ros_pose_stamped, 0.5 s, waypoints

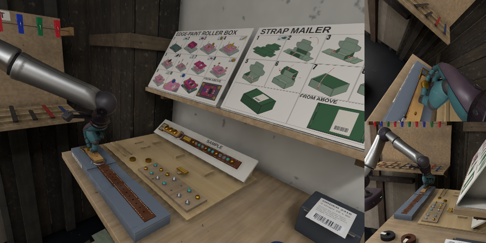R 487 129 35, 0 -1 -100, 10 99 -1, 8, tips 17 30 106, 18 63 108, 7 44 66, -9 40 58, -21 40 53. Base. Camera 207 -605 402, 69 66 -30, 71 -70 8
pose: {position: {x: 0.4873, y: 0.1290, z: 0.0347}, orientation: {x: -0.052, y: -0.999, z: 0.003, w: 0.002}}
gripper: {position: 0.0082}
thumb: {thumb_x: 0.0175, thumb_y: 0.0300, thumb_z: 0.1065}
index: {index_x: 0.0178, index_y: 0.0628, index_z: 0.1076}
middle: {middle_x: 0.0067, middle_y: 0.0435, middle_z: 0.0659}
ring: {ring_x: -0.0095, ring_y: 0.0401, ring_z: 0.0582}
little: {little_x: -0.0211, little_y: 0.0399, little_z: 0.0527}
base: {forward: 0.0000, left: 0.0000, turn_left: 0.000}

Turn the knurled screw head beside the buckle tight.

pose: {position: {x: 0.4869, y: 0.1288, z: 0.0354}, orientation: {x: -0.067, y: -0.998, z: 0.002, w: 0.000}}
gripper: {position: 0.0127}
thumb: {thumb_x: 0.0179, thumb_y: 0.0271, thumb_z: 0.1065}
index: {index_x: 0.0177, index_y: 0.0662, index_z: 0.1078}
middle: {middle_x: 0.0067, middle_y: 0.0435, middle_z: 0.0669}
ring: {ring_x: -0.0096, ring_y: 0.0400, ring_z: 0.0581}
little: {little_x: -0.0211, little_y: 0.0399, little_z: 0.0537}
